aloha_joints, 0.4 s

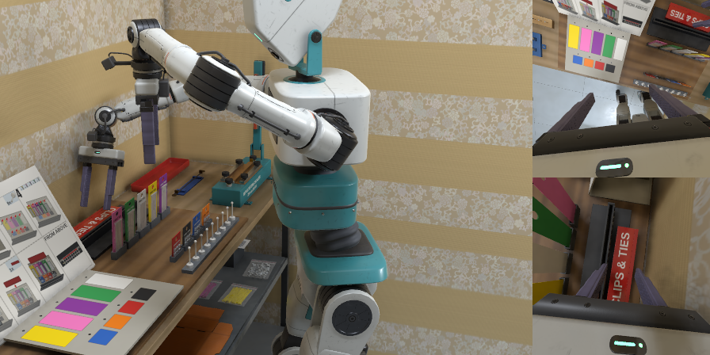R joints 89 36 -113 49 -54 62 -65, 635 -291 882, 15 34 -93, 92 -40 0, 65. L joints 123 25 -95 90 -60 99 -114, 431 90 1168, 0 0 -100, 0 -100 0, 128. Torso joints 393. Base. Camera 313 1541 1623, -9 -93 -34, -100 10 1
[2.140, 0.432, -1.661, 1.568, -1.054, 1.721, -1.990, 1.00, 1.561, 0.635, -1.969, 0.848, -0.938, 1.080, -1.134, 0.51, 0.393, 0.000, 0.000, 0.000]

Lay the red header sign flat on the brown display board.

[2.144, 0.430, -1.659, 1.562, -1.051, 1.725, -1.991, 1.00, 1.549, 0.540, -1.992, 0.752, -0.860, 1.068, -1.155, 0.51, 0.390, 0.000, 0.000, 0.000]
